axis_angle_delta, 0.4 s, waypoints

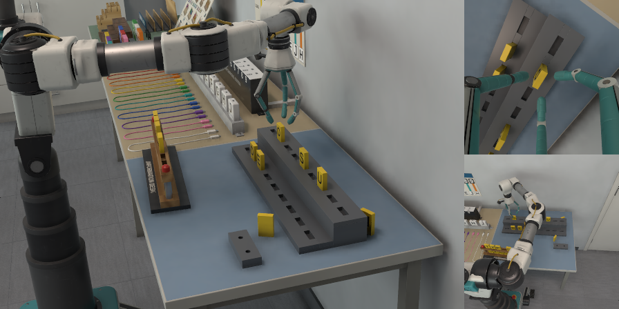R 669 -30 128, 0 -1 -100, 100 0 0, 46, tips 0 -29 199, 25 15 200, -25 14 199. Base. Camera 140 -1666 813, 21 89 -42, 97 -25 -6

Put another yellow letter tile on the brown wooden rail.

position: 0.1 0.0 -3.3; rotation: 0.99 0.13 -0.02 0.5; gripper: 3.3; thumb: 0.0 0.7 0.0; index: -0.7 -0.4 0.0; middle: 0.5 -0.3 0.0
base: 0.0 0.0 0.0
